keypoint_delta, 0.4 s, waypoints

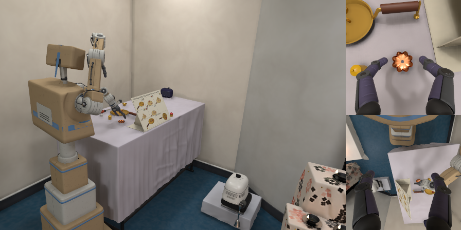R -487 344 1759, 0 100 0, -75 0 66, 126, tips 0 -74 146, 0 74 147. L -410 792 2157, 34 81 47, 81 0 -59, 72, tips 0 44 146, 0 -44 146. Base. Camera 1765, 2 33 94, 100 -6 0

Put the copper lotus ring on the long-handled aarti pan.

R500500500500500500500500500 L499505500498500502505500497i500501501
